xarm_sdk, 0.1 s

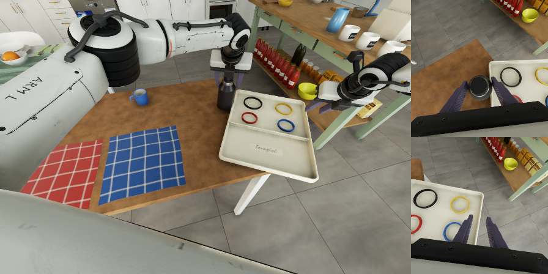R 686 -278 80, 52 0 -86, 1 -100 0, 40. L 722 72 110, 47 5 -88, 9 -100 -1, 70. Base. Head 14 52. Camera 142 19 480, 60 15 -78, 25 -97 0
right.set_servo_cartesian([685.7, -277.7, 80.3, 179.9, -31.2, 0.4])
right.set_gripper_position(263)
left.set_servo_cartesian([722.5, 71.7, 110.3, -179.3, -28.5, 4.6])
left.set_gripper_position(466)
base.move(0.0, 0.0, 0.0)
head.move(14.3, 51.7)

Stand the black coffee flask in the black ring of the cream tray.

right.set_servo_cartesian([703.6, -279.1, 58.2, 180.0, -31.7, -1.7])
left.set_servo_cartesian([721.2, 69.0, 100.4, -180.0, -27.9, 4.9])
left.set_gripper_position(331)
